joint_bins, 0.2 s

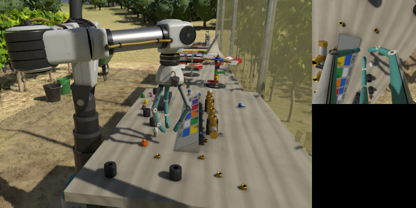R joints 103 92 -95 114 -89 94 45, 383 -428 66, 0 0 -100, -92 40 0, 29, tips 0 -21 199, 18 10 199, -18 11 200. Torso joints 299. Base. Camera 328 -1156 387, 2 95 -31, 100 -2 0

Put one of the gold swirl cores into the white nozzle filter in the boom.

121 145 127 124 125 121 90 42 128 128 128 128 128 128 128 128 128 128 128 128 128
